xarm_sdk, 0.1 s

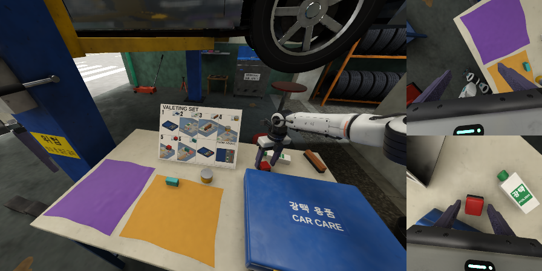R 570 -375 39, 0 0 -100, 6 -100 0, 74. L 379 380 289, 0 0 -100, 77 -64 0, 128. Base. Camera 157 -11 555, 80 -11 -59, -13 -99 0
right.set_servo_cartesian([569.8, -375.4, 39.4, 179.8, 0.2, 3.5])
right.set_gripper_position(488)
left.set_servo_cartesian([378.8, 379.8, 289.1, 179.8, 0.1, 50.2])
left.set_gripper_position(850)
base.move(0.0, 0.0, 0.0)

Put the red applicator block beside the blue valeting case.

right.set_servo_cartesian([569.7, -375.4, 33.6, 179.8, 0.1, 3.5])
left.set_servo_cartesian([378.8, 379.5, 289.3, 179.8, 0.1, 50.2])
